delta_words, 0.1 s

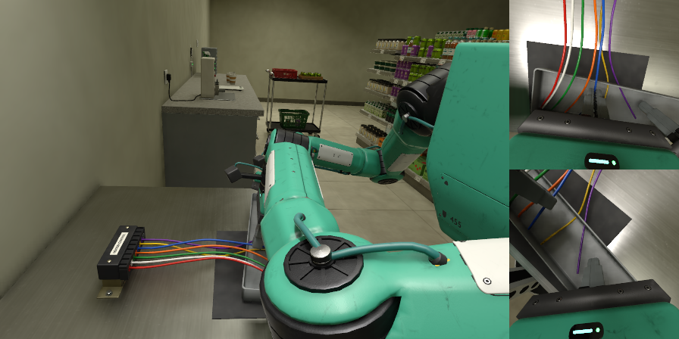R 48 420 688, -25 90 -36, -83 0 56, 0. L 29 386 561, -21 98 0, -1 0 100, 3. Camera 441, 2 37 93, 100 -6 0

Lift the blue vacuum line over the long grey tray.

R right 1 down 6 near 1 tipright 1 open 1 L left 1 up 1 away 1 tipaway 0 open 15
